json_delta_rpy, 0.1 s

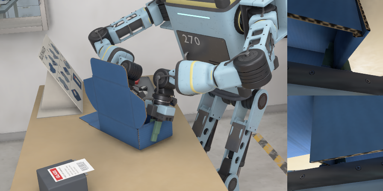R 502 -98 823, 51 2 -86, -1 100 2, 2. L 498 131 832, 38 2 -92, -1 100 2, 9. Base. Camera 1319 1111 1487, -59 -72 -36, -76 64 -5

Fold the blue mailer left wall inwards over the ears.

{"right": {"grip": 0.00}, "left": {"grip": 0.00}}
